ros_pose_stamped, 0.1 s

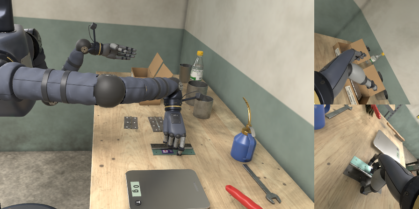R 640 -201 4, 1 6 -100, 0 -100 -6, 39, tips 15 9 114, 15 83 112, 6 44 69, -10 41 61, -21 40 56. L 513 354 206, 90 -43 -5, -42 -89 18, 96, tips 15 12 123, 21 -106 124, 4 -106 125, -13 -107 122, -28 -104 102. Camera 364 -1060 572, 20 89 -41, 98 -17 10
right_pose: {position: {x: 0.6402, y: -0.2005, z: 0.0040}, orientation: {x: -1.000, y: 0.000, z: -0.003, w: 0.030}}
right_gripper: {position: 0.0392}
right_thumb: {thumb_x: 0.0149, thumb_y: 0.0088, thumb_z: 0.1142}
right_index: {index_x: 0.0146, index_y: 0.0825, index_z: 0.1123}
right_middle: {middle_x: 0.0063, middle_y: 0.0436, middle_z: 0.0690}
right_ring: {ring_x: -0.0100, ring_y: 0.0406, ring_z: 0.0613}
right_little: {little_x: -0.0215, little_y: 0.0399, little_z: 0.0558}
left_pose: {position: {x: 0.5128, y: 0.3539, z: 0.2062}, orientation: {x: 0.719, y: -0.097, z: 0.654, w: 0.214}}
left_gripper: {position: 0.0960}
left_thumb: {thumb_x: 0.0150, thumb_y: 0.0120, thumb_z: 0.1231}
left_index: {index_x: 0.0211, index_y: -0.1057, index_z: 0.1242}
left_middle: {middle_x: 0.0039, middle_y: -0.1062, middle_z: 0.1253}
left_ring: {ring_x: -0.0126, ring_y: -0.1069, ring_z: 0.1215}
left_little: {little_x: -0.0282, little_y: -0.1044, little_z: 0.1022}

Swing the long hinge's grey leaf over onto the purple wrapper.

right_pose: {position: {x: 0.6405, y: -0.2022, z: 0.0027}, orientation: {x: -0.996, y: 0.000, z: 0.000, w: 0.086}}
right_gripper: {position: 0.0243}
right_thumb: {thumb_x: 0.0150, thumb_y: 0.0136, thumb_z: 0.1140}
right_index: {index_x: 0.0148, index_y: 0.0789, index_z: 0.1130}
right_middle: {middle_x: 0.0063, middle_y: 0.0436, middle_z: 0.0689}
right_ring: {ring_x: -0.0100, ring_y: 0.0406, ring_z: 0.0610}
right_little: {little_x: -0.0211, little_y: 0.0402, little_z: 0.0555}
left_pose: {position: {x: 0.5135, y: 0.3532, z: 0.2064}, orientation: {x: 0.719, y: -0.097, z: 0.654, w: 0.214}}
